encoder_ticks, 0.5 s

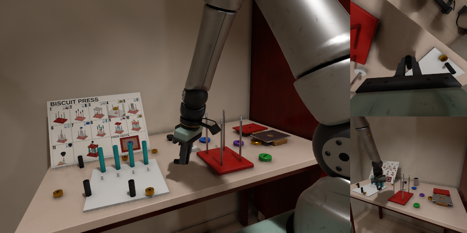R joints -8 26 1 126 18 19 -45, 477 91 77, 17 14 -98, -61 80 1, 16. Torso joints 516. Base. Camera -114 316 387, 92 -31 -24, -34 -94 -6
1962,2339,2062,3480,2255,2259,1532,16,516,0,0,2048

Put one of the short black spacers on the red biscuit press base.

1776,2383,1876,3229,1993,2800,1709,0,516,0,0,2048
